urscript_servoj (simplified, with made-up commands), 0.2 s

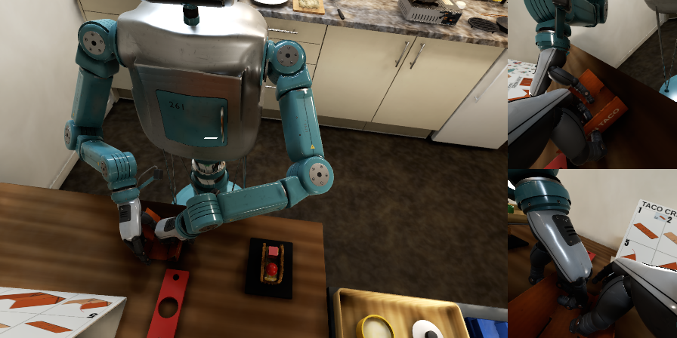R joints 26 24 -43 120 10 -68 58, 471 -41 25, 13 41 -90, 99 4 16, 52, tips 16 2 125, 15 93 125, 6 44 74. L joints 62 24 -68 94 73 -69 -30, 446 17 8, 1 9 -100, -1 100 9, 12, tips 18 -28 106, 18 -64 107, 6 -45 71. Torso joints 299. Base. Camera 755 197 747, -63 0 -78, -11 99 8
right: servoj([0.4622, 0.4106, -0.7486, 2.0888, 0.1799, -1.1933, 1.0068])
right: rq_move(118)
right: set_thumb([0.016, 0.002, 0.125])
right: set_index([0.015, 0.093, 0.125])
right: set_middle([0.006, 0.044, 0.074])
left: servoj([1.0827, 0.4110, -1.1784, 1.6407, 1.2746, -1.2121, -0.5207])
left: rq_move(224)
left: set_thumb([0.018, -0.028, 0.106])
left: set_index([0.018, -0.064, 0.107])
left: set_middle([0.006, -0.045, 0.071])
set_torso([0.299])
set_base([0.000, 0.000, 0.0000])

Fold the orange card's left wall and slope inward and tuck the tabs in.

right: servoj([0.4359, 0.4072, -0.7628, 2.0769, 0.1278, -1.1583, 1.0118])
right: rq_move(108)
right: set_thumb([0.011, -0.002, 0.124])
right: set_index([0.016, 0.092, 0.125])
left: servoj([1.0968, 0.4241, -1.1629, 1.6632, 1.2947, -1.2354, -0.5100])
left: rq_move(236)
left: set_thumb([0.018, -0.029, 0.106])
left: set_index([0.018, -0.063, 0.107])
left: set_middle([0.006, -0.044, 0.071])
set_torso([0.298])
